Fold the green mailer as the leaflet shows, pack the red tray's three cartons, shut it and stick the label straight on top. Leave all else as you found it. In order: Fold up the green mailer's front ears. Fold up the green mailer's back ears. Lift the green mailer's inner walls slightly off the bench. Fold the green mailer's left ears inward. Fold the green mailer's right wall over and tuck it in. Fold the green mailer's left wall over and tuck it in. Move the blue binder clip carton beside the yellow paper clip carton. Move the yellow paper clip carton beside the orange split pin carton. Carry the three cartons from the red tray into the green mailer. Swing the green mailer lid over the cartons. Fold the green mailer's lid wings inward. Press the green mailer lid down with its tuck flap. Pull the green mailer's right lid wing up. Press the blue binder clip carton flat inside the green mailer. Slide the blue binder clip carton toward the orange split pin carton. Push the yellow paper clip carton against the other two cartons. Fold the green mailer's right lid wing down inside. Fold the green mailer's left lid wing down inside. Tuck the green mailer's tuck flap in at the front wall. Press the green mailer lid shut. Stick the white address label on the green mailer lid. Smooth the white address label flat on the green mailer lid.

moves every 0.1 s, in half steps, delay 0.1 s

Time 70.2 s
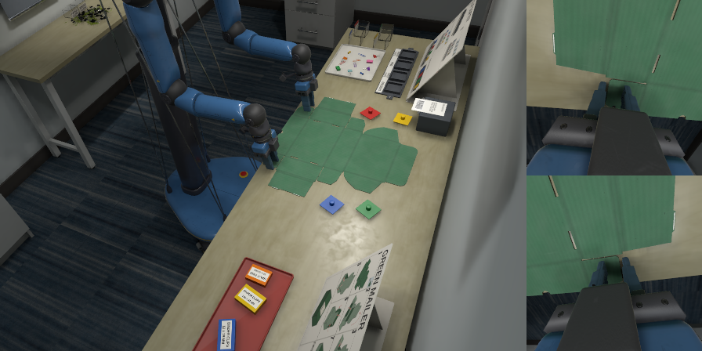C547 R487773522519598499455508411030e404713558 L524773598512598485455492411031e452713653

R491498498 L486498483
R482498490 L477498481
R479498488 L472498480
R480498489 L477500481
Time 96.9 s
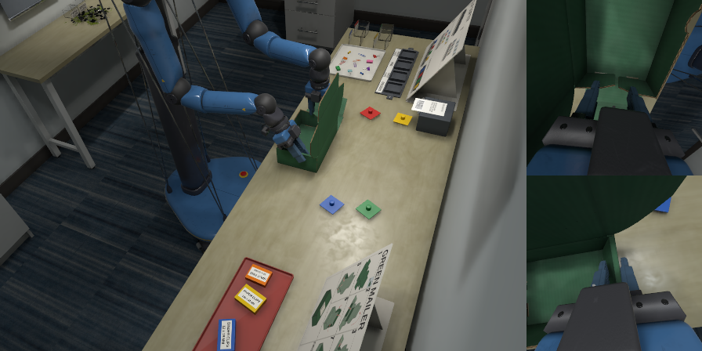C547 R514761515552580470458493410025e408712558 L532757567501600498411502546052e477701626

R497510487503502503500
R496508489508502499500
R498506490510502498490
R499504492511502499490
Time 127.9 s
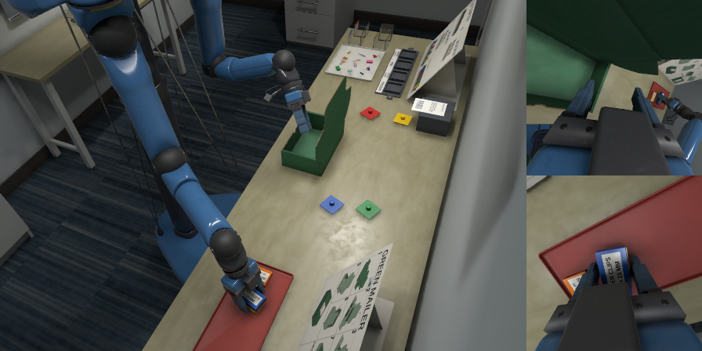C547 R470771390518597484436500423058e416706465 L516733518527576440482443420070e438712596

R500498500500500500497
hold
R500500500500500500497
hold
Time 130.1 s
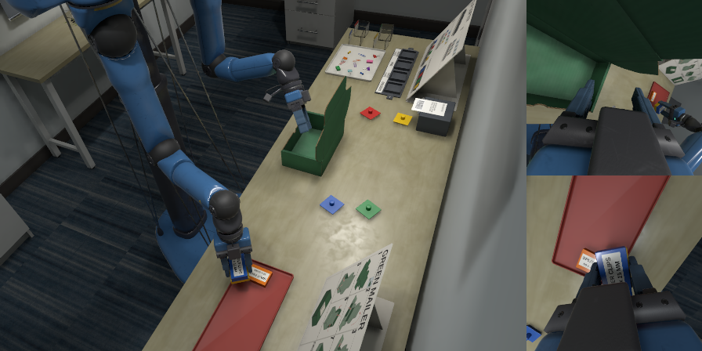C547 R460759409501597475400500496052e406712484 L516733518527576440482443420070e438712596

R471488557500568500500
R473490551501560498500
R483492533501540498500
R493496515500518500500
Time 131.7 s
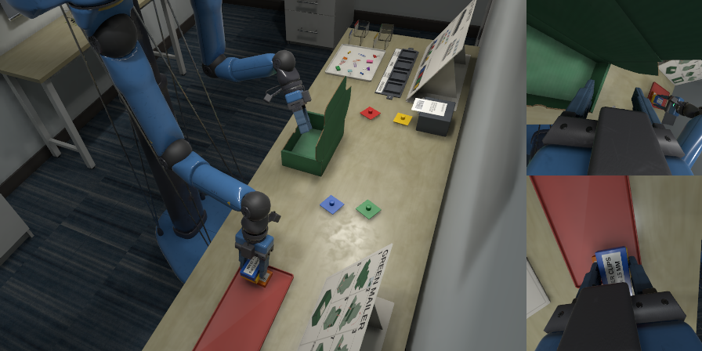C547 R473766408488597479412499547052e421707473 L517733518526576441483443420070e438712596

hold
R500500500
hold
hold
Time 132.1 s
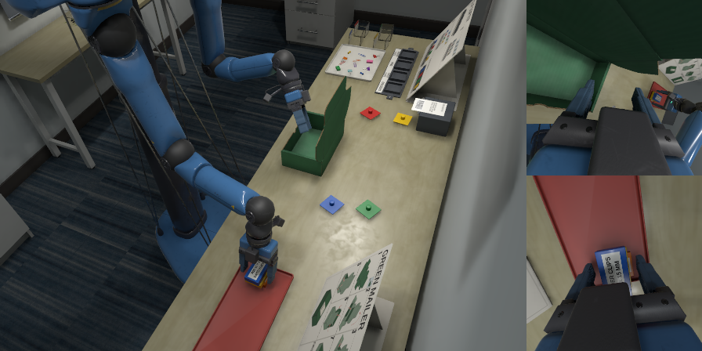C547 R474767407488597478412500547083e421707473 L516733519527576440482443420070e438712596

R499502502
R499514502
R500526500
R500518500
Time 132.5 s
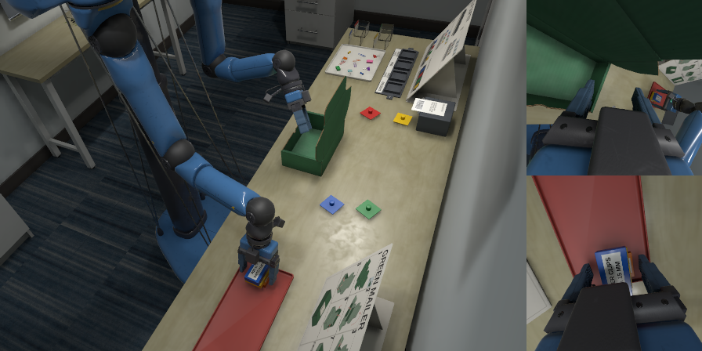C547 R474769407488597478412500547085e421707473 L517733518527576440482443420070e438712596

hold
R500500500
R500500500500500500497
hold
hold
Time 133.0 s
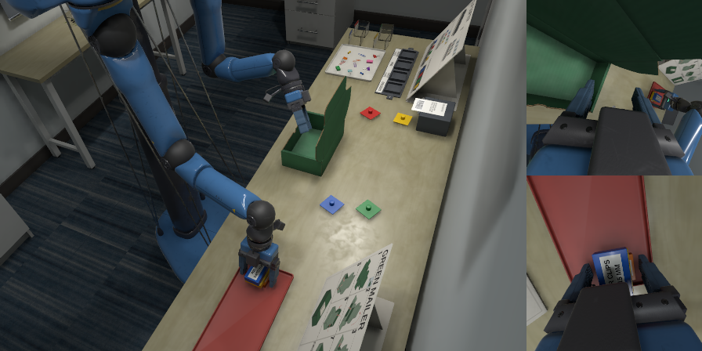C547 R474771407488597478412500547085e421707473 L517733518527576440482443420070e438712596

hold
hold
R500500500500500500497
hold
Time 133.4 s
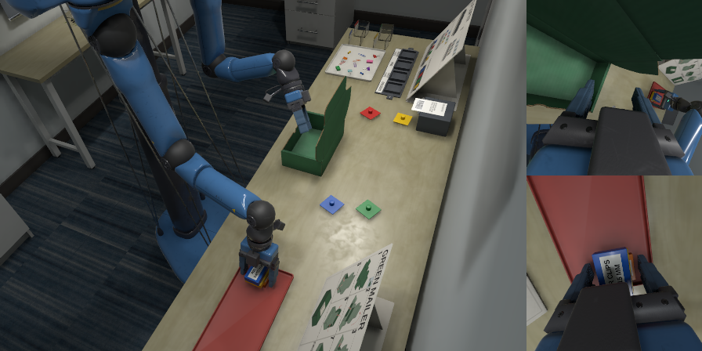C547 R474771407488597478412500547079e421707473 L516733518527576440482443420070e438712596

R500498500500500500497
hold
R500500500500500500497
hold
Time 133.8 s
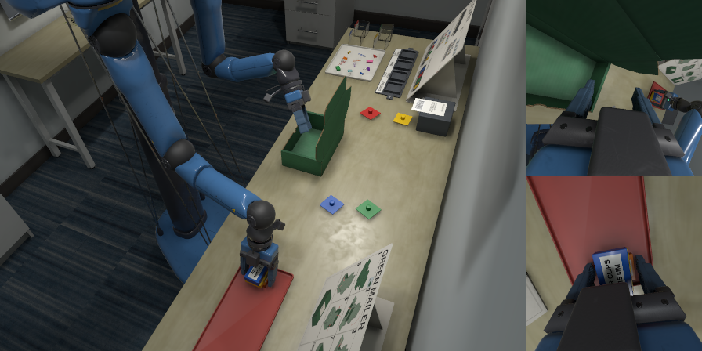C547 R474771407488597478412500547073e421707473 L516733518527576440482443420070e438712596

R500500500500500500497
hold
R500498500500500500497
hold
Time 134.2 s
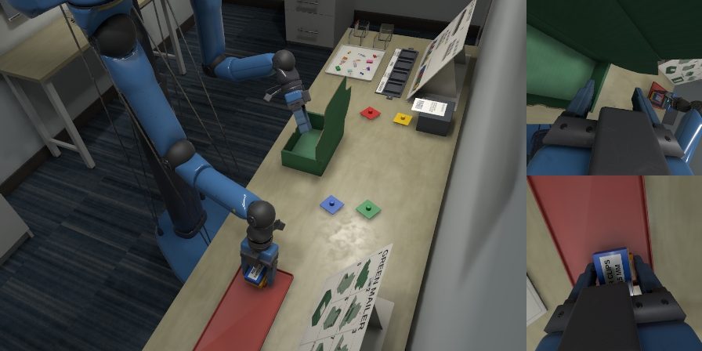C547 R474771407488597478412500547067e421707473 L516733518527576440482443420070e438712596

R500500500500500500497
hold
R499500502500500500497
hold
R500500500
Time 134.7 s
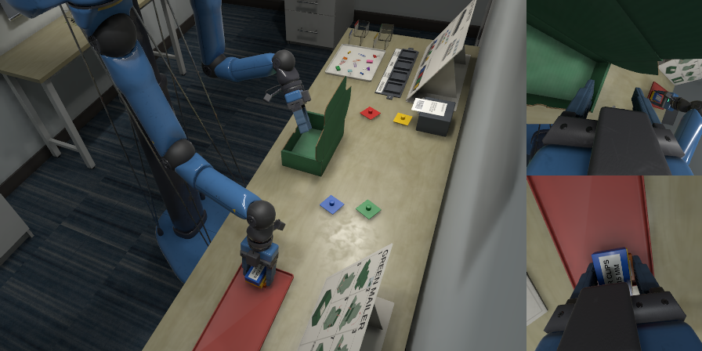C547 R474771407488597478412500547064e421707473 L516733518527576440482443420070e438712596

R500496500
R500470500
R500448500
R500460500
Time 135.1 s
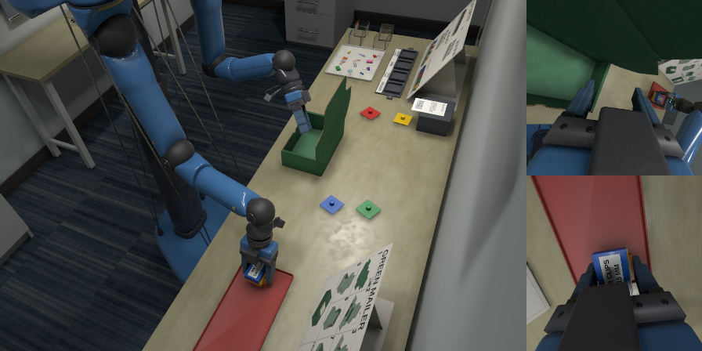C547 R474767407488597478412500547064e421707473 L517733518526576440482443420070e438712596

hold
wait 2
R500498500
R504494508500496500500 L501502508
R524478546500476500500 L503520552
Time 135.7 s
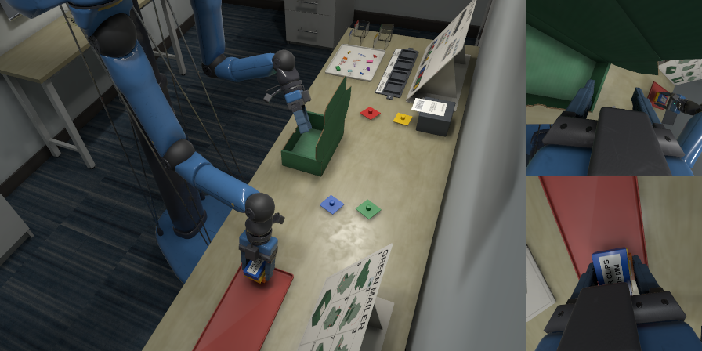C547 R474763407488597478412500547064e421707473 L517733519526576440482443420070e437712596

R545458587500454500500 L504534592
R554448604500444500500 L502524569
R554448607500444500500 L500508526
R555452606500444500500
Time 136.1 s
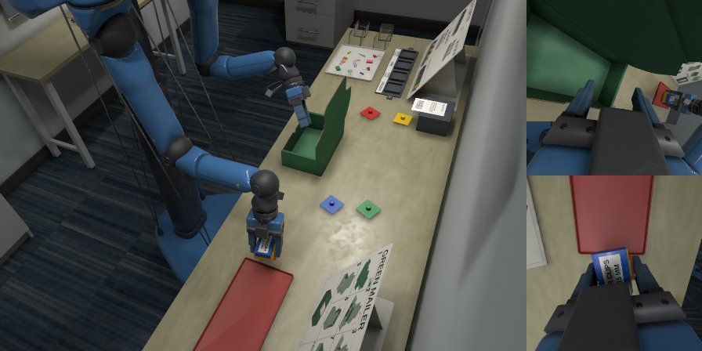C547 R484754426496597475401500514064e418710482 L517738532527576440482443420070e430711597

R557452604502444501500
R557452604502444501500
R553454599501446498500
R533470564501466498500
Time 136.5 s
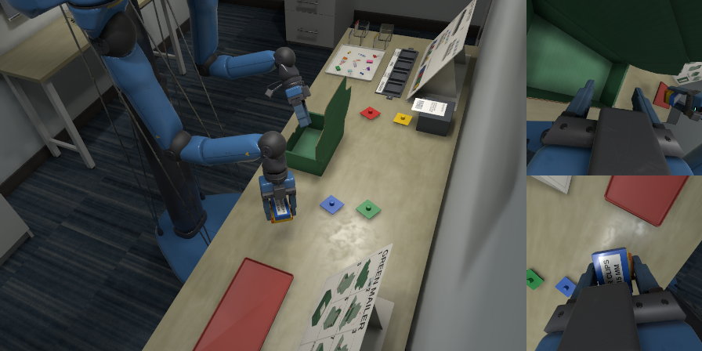C547 R496744449507597476404499472064e419710487 L517738532527576440482443420070e430711597

R511488525
L500498500
hold
hold
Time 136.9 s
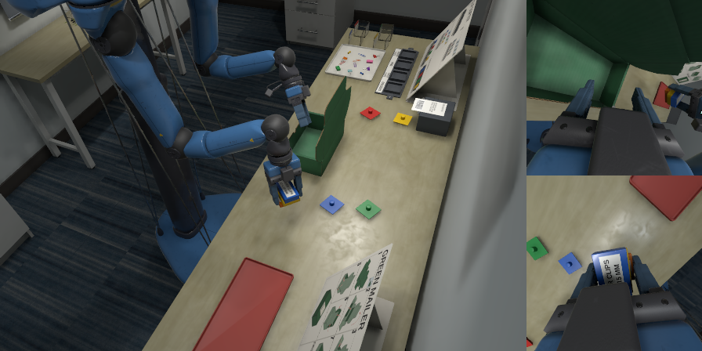C547 R498741455509597477407500463064e420710488 L517738532527576440482443420070e430711597

hold
R500498500
hold
R500498500
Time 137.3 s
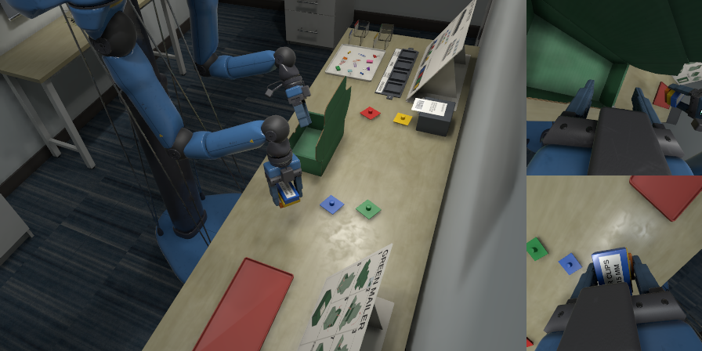C547 R498741454509597477407500463064e420710488 L517738532527576440482443420070e430711597

hold
hold
B499502500
B496507500
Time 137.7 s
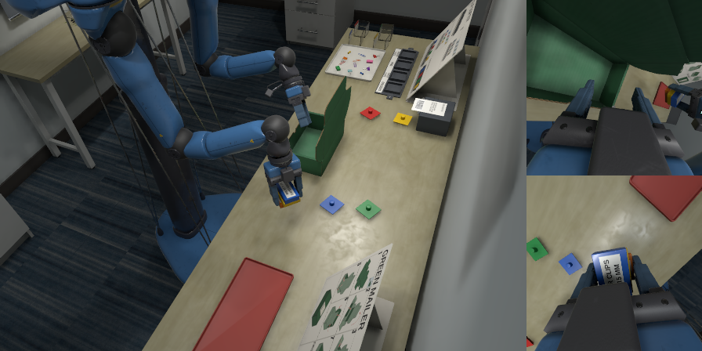C547 R498741454509597477407500463064e420710488 L517738532527576440482443420070e430711597

B492516500
B487524500
B484531500
B481536500
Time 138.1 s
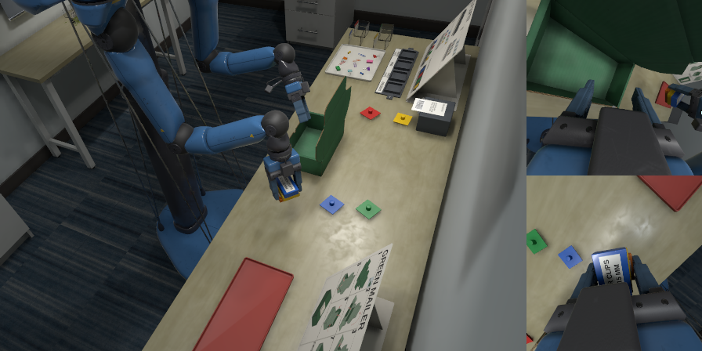C547 R498741464509597478407500463064e420710499 L517738542527576441483443419070e430711608

B479539500
B478540500
B479540500
R500500497 B480538500
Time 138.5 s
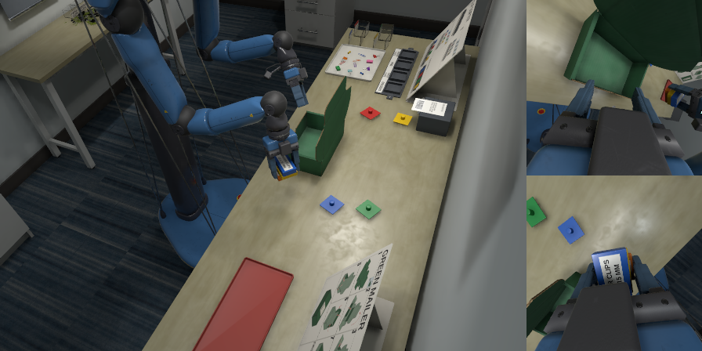C547 R498741486509597477407500463064e419710519 L516738563527576440482443420070e429711628

B482534500
B485529500
B488523500
B492515500
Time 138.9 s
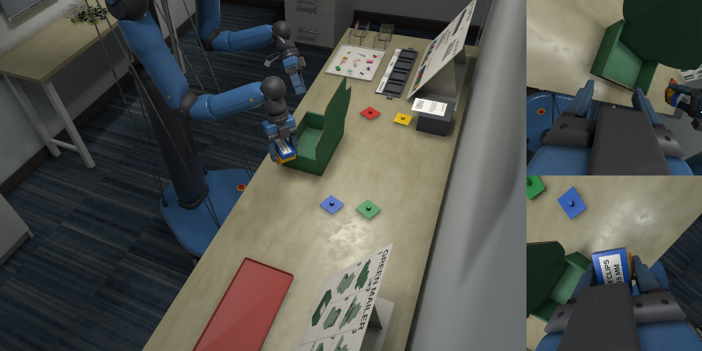C547 R497741501509597477407500463064e419710534 L516738579527576440482443420070e429711644

B496507500
hold
hold
hold
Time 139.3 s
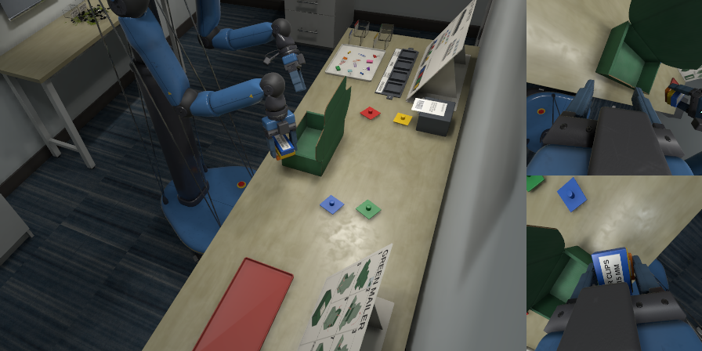C547 R497741503509597477407500463064e419710536 L516738581527576440482443420070e428711646

hold
hold
hold
hold
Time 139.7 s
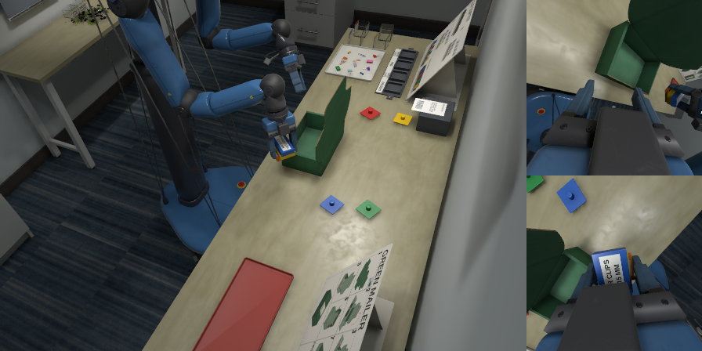C547 R497741503509597477407500463064e419710536 L516738581527576440482443420070e429711645

hold
hold
R531502547500474500500
R563504596500448500500
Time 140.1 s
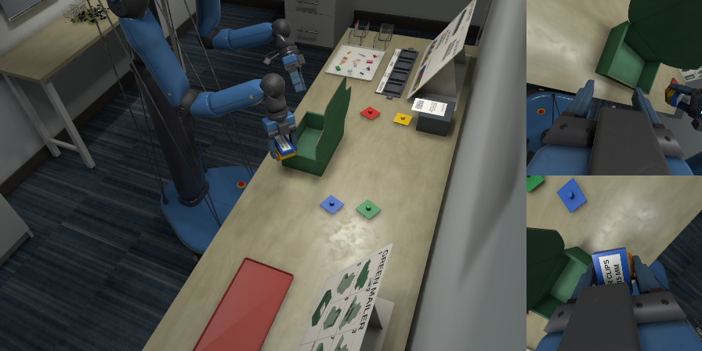C547 R498741503510597477408500461064e419710536 L516738580527576440482443420070e429711646

R573506612500436500500
R577510611500434500500
R580520600502438501500
R580534585503446500500
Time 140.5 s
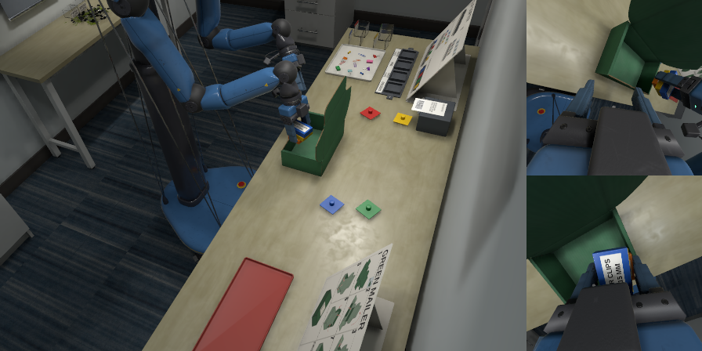C547 R514744528519597484437499423064e425708540 L516738581527576440483443420070e429711646

R560556553501466498500
R535576521501484498500
R517582504
R507578498
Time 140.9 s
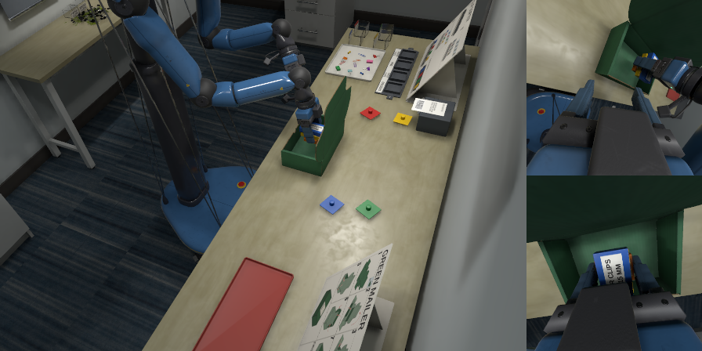C547 R526760537521597489455500411064e433705543 L516738581527576440483443420070e429711646

R501566498
R500552500500500500513
R500528500
hold
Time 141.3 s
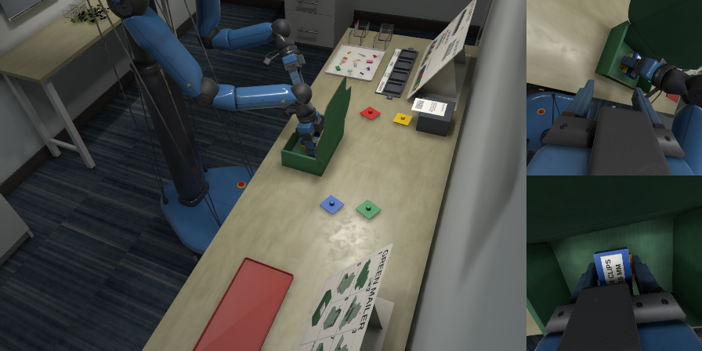C547 R526771537521597489455500411064e434704543 L516738581527576440482443420070e428711646

hold
hold
hold
hold
hold
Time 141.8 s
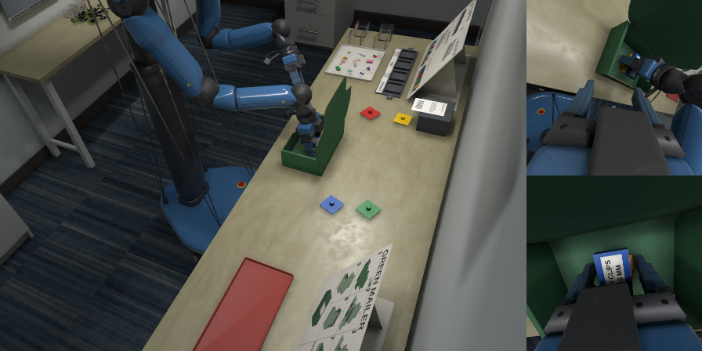C547 R526771537521597489455500411077e434704543 L516738581527576440482443420070e428711646

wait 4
R499454502 L530466483496506507500
R498408499501500498500 L559432466494510513500
R499396486509502495500 L572420461494512516500
R494400469519504493497 L572420461494512516500
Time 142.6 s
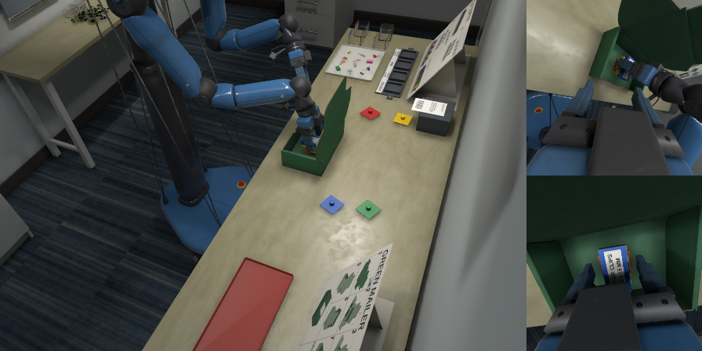C547 R526761537522597490455501411077e433705543 L522730577521575438482440422070e440713641

R487400453529508487500 L570418459494512516500
R482400441537510484500 L567420460493512515500
R480398437540510484500 L563426456493510515500
R480398437541510482496 L558438449494508513500
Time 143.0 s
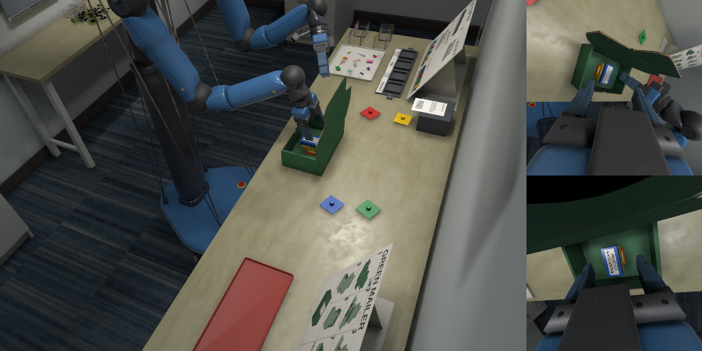C547 R523736526533594511451527417074e430706534 L540711567503573432483434427070e475707628

R481398438541510482500 L548464433496506507500
R483398436540510484500 L536486426497504503500
R490404440537508484500 L518498450499502502500
R501416452533508486500 L506500484
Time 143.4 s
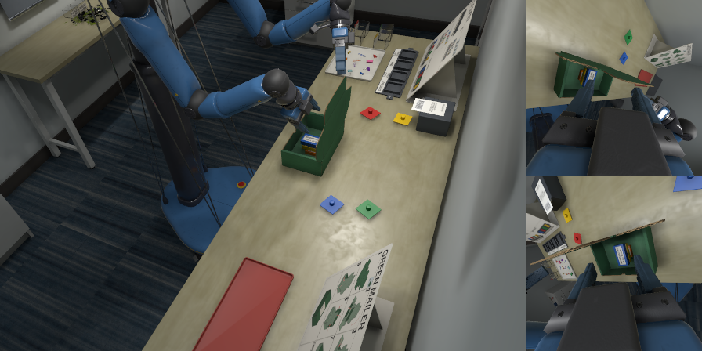C547 R520716514545583533451553431070e430705526 L549704554496572430484431430070e486700622

R527446480522506489500
R547476506512504495500
R541492513505502497500
R522498508
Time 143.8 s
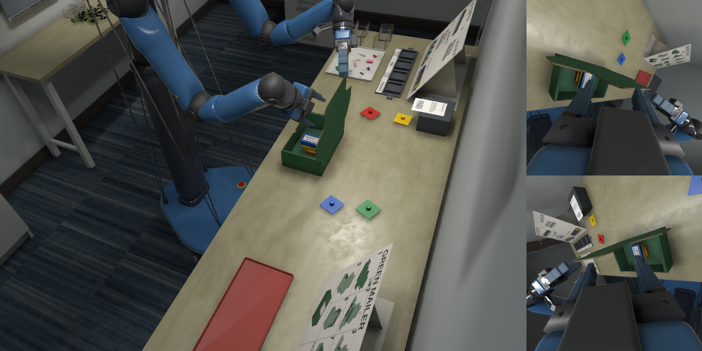C547 R525704508553572545453569445070e435701519 L549704552496572431484431430070e487700621

R509500502
hold
hold
hold
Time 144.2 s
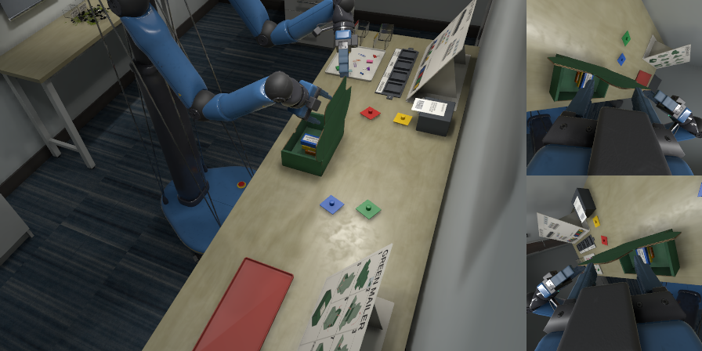C547 R528704509554572545453569445070e436700519 L550704552496572430484431430070e487700621

R501510498 L501510498
R503520497502498501500 L503520497
R504522495 L503524497
R503520497 L501522498
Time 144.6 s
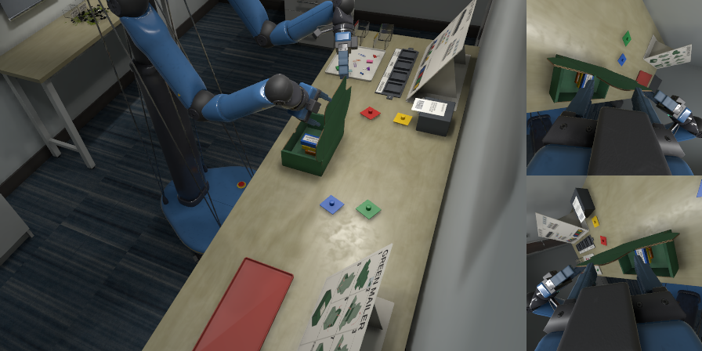C547 R529707509553572546453569445070e436700519 L550707552496572430484431430070e486700621

R489514504 L489512504
R475508511 L475508511
R470508514 L470510514502498501500
R470510514 L469512516
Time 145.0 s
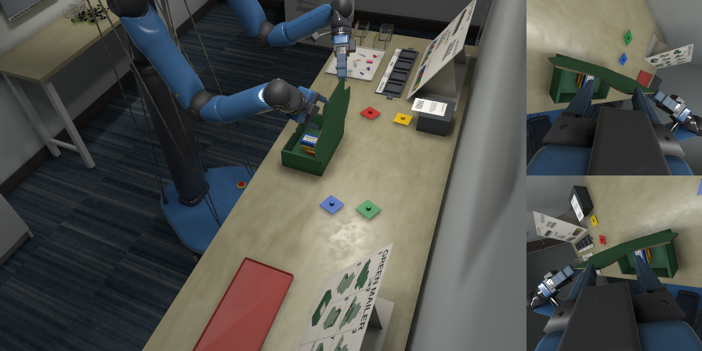C547 R526709510553571546454570445071e434702520 L548709553496571430484430430071e484702622

R463516516 L463518516
R458524520 L457524521
R457536521 L457536521
R461546519499500504500 L461546519506502502500
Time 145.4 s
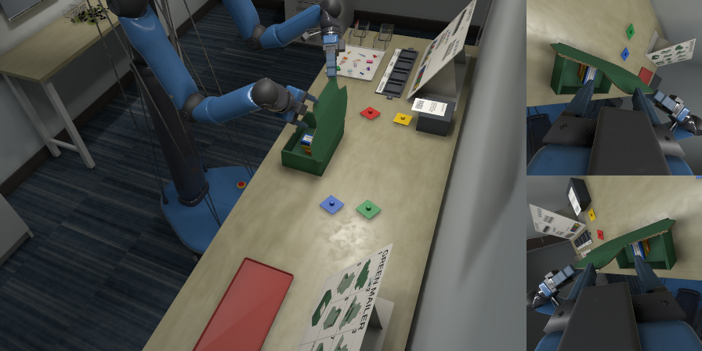C547 R518710514554570546455571445071e426706524 L539710557497570429485429431071e476706626

R469554513502496507500 L470554514505506507500
R478556508505492509500 L480558509505508509500
R489560504504490511500 L488560505505510509500
R497558500504492508500 L496558502505508509500
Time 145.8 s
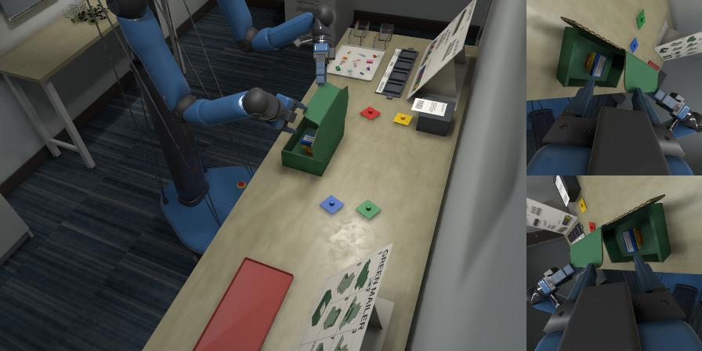C547 R510722518549571550454570445070e419709528 L532722561490571431485430430070e468709629

R508554496503496505500 L509554495503504505500
R516548493 L518548491502502501500
R514528493 L514530493
R505510497
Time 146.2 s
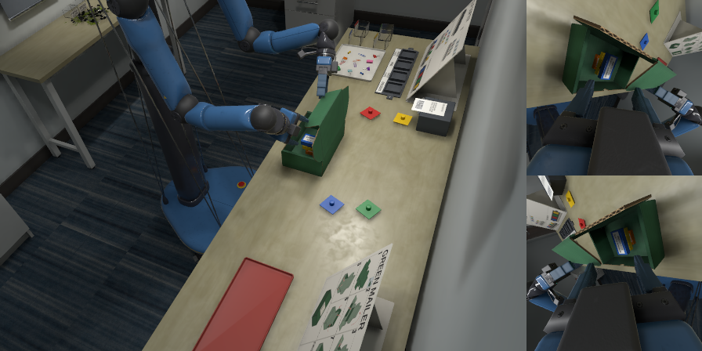C547 R512733517545572553454570446070e420708527 L534733560485572432485430430070e470708629

hold
hold
R491452505498500499500 L491452505501498498500
R486410504495500496497 L488410508499500494497
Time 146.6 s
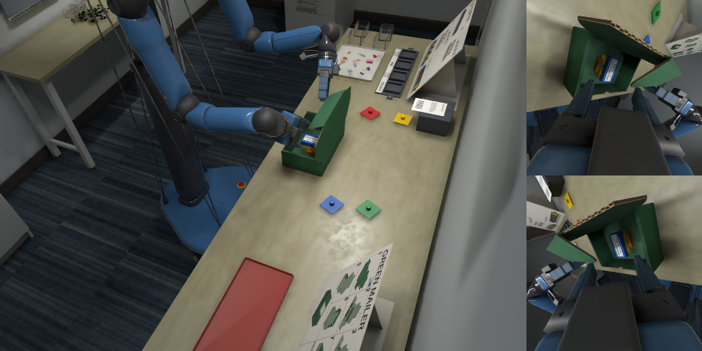C547 R512734516545572553454570445070e420708527 L534734560485572432485431430070e470708629

R498416490483486489500 L506416508501514480500
R512444473473468480492 L529444509501532464491
R521474455459450471500 L546474510502550450500
R525496445450436466494 L557496513503564440494
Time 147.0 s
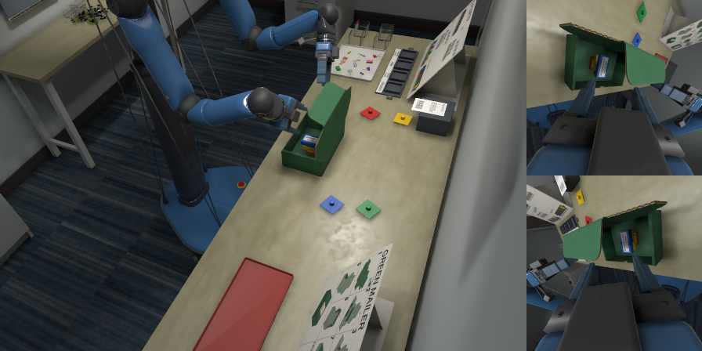C547 R512717513546574549472564428062e426706523 L537717562490575434460437434061e477706626

R523504444446430465500 L560502516504572436500
R519504446446428465495 L557504516505572434496
R518506453447428467500 L548506514506572437500
R513510462447428469500 L539510512506572440497
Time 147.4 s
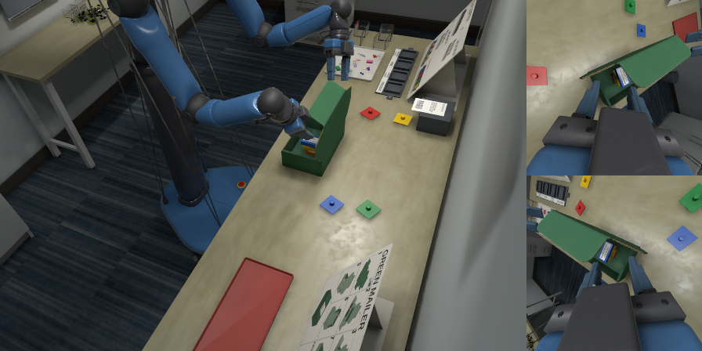C547 R517717502543580542524535409051e431702519 L548717565493581441413466464051e483703625

R510516472449430471500 L529516509508570444500
R510520482452430473495 L520522504509570448500
R507522488454434477500 L513522503510568451500
R505522491461442481500 L509520502507560457500
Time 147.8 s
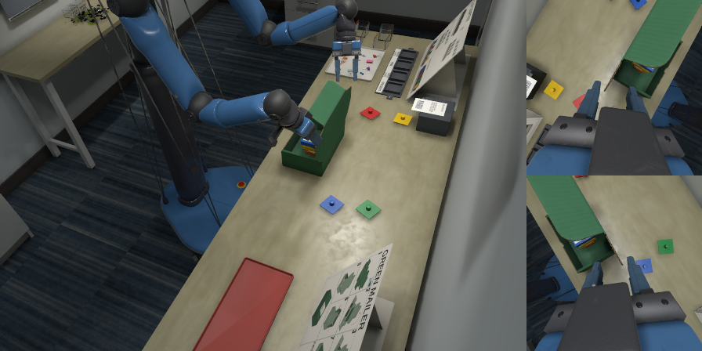C547 R520721495541585533572492431046e434701517 L555721567499585448402508516048e487701623

R501514496475462487500 L504514501506538471500
R500506497487482494500 L502506501503518487497
L500500500501506496500
R500500500498498499500
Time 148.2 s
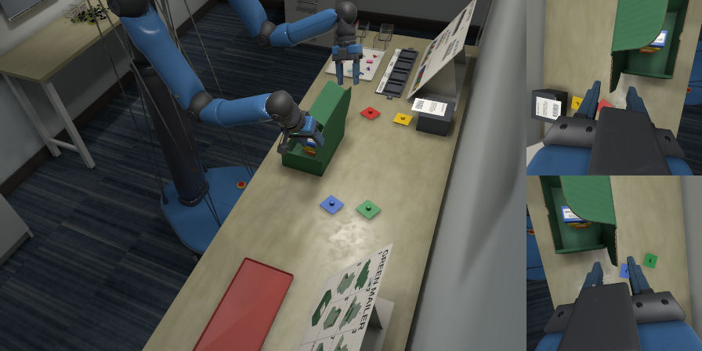C547 R521724494540587527587472460046e434701518 L557724567502588452416528546048e486701623

hold
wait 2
R499498502
hold
hold
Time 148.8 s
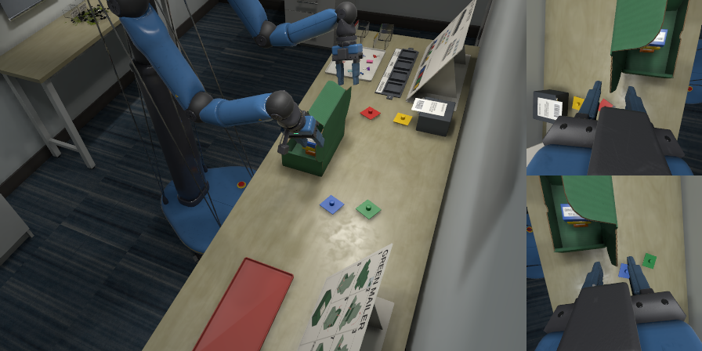C547 R521724494541587527587471461046e434701518 L557724567503588452416528546045e486701623

hold
R502518510508510512496 L498518493505494512497
R506534518515518523480 L493534486509488523500
R503532518513512519500 L491532490507492519500
R497524513507504511460 L488524495505498512462
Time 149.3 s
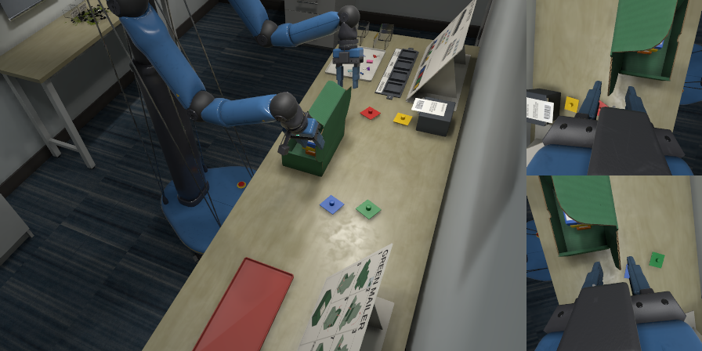C547 R521729497534589530586483452046e436700518 L556729565496589456411517543042e488699621

R494512508 L490512500
hold
hold
L500498500500500500497
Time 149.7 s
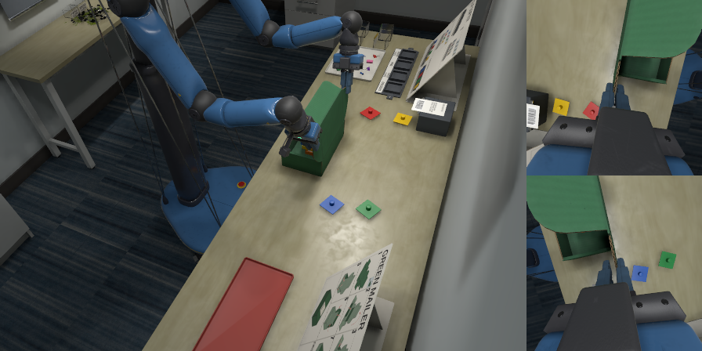C547 R521731498531590531586487452006e436700519 L554731565492590457410513543003e488699620

hold
R500502500500502500500 L500500500498496499500
R492502506501518496500 L491502505494482498500
R481502513500536490500 L480502509491464495500
